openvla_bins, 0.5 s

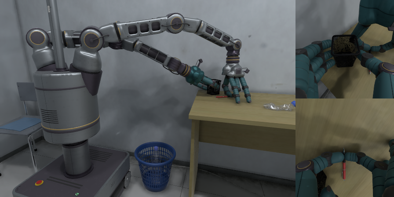R 581 -11 1293, 4 98 20, 11 19 -97, 0, tips 0 -17 207, 37 143 223, 0 11 210, -37 143 222. L 466 -100 1362, 84 36 41, 34 24 -91, 71, tips 0 52 232, 37 -49 235, 0 -48 234, -37 -46 235. Camera 1106, -3 -96 -27

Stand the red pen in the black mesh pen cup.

128 115 121 128 128 128 0 128 128 128 128 125 129 128 128 128 128 117 133 128 128 128 128 128 128 71 128 128 128 128 128 128 128 128 128 128 128 128
